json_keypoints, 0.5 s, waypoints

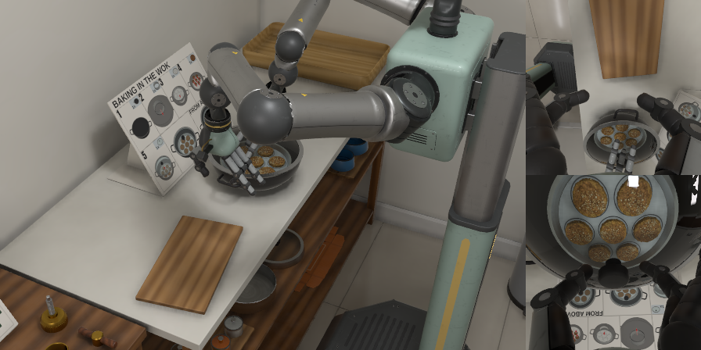R 504 41 137, 33 -1 -94, -1 100 -1, 60, tips 0 -36 145, 23 100 131, 0 41 146, -23 100 131. L 451 339 204, 0 1 -100, 100 1 0, 57, tips 0 38 135, 23 -100 131, 0 -37 137, -23 -101 131. Base. Camera -202 1440 1150, 35 -72 -59, -89 -45 1
{"right": {"points": [464.4, 42.5, 250.0, 504.5, 1.6, 137.4, 503.8, 81.1, 136.3], "thumb": [0.0, -35.9, 145.0], "index": [23.0, 99.9, 131.1], "middle": [0.0, 41.4, 146.4], "ring": [-23.0, 100.0, 131.2]}, "left": {"points": [451.4, 338.8, 324.1, 490.1, 339.8, 204.1, 412.7, 339.0, 204.1], "thumb": [0.0, 38.3, 135.0], "index": [23.0, -100.0, 131.5], "middle": [0.0, -36.8, 136.7], "ring": [-23.0, -100.8, 130.9]}, "base": [0.0, 0.0, 0.000]}

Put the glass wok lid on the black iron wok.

{"right": {"points": [461.8, 5.8, 315.6, 498.7, -30.9, 201.6, 498.0, 41.2, 200.9], "thumb": [0.0, -35.7, 145.1], "index": [23.0, 102.7, 128.8], "middle": [0.0, 34.5, 146.5], "ring": [-23.0, 102.0, 129.3]}, "left": {"points": [451.1, 339.0, 324.3, 489.8, 340.1, 204.3, 412.2, 339.2, 204.3], "thumb": [0.0, 38.4, 134.5], "index": [23.0, -103.5, 128.0], "middle": [0.0, -37.0, 136.2], "ring": [-23.0, -102.7, 129.1]}, "base": [0.1, -0.1, 0.000]}
